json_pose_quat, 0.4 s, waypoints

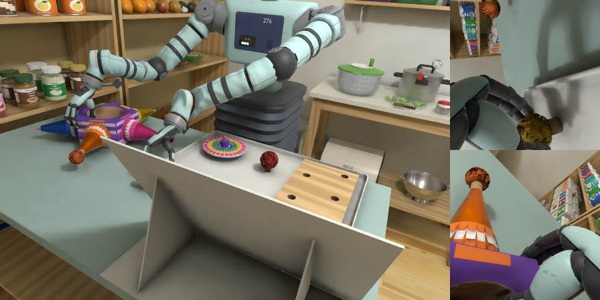R 596 -343 78, 0 0 -100, 99 -11 0, 37, tips 12 14 104, 18 62 106, 3 64 105. L 616 -7 41, 43 51 -74, -76 64 0, 35, tips 13 -14 105, 18 -61 106, 3 -62 105. Base. Camera 1159 483 470, -78 -43 -45, -50 86 6
{"right": {"position": [0.596, -0.343, 0.078], "rotation": [0.000, -0.746, -0.666, -0.001], "gripper": 0.037, "thumb": [0.012, 0.014, 0.104], "index": [0.018, 0.062, 0.106], "middle": [0.003, 0.064, 0.105]}, "left": {"position": [0.616, -0.007, 0.041], "rotation": [0.325, -0.393, 0.847, 0.153], "gripper": 0.035, "thumb": [0.013, -0.014, 0.105], "index": [0.018, -0.061, 0.106], "middle": [0.003, -0.062, 0.105]}, "base": [0.000, 0.000, 0.000]}

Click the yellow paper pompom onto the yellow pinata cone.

{"right": {"position": [0.596, -0.348, 0.078], "rotation": [0.001, -0.764, -0.645, -0.001], "gripper": 0.022, "thumb": [0.013, 0.019, 0.104], "index": [0.017, 0.059, 0.105], "middle": [0.003, 0.063, 0.105]}, "left": {"position": [0.616, -0.008, 0.046], "rotation": [0.324, -0.394, 0.847, 0.150], "gripper": 0.021, "thumb": [0.013, -0.020, 0.104], "index": [0.018, -0.059, 0.105], "middle": [0.003, -0.060, 0.105]}, "base": [0.000, 0.000, -0.001]}
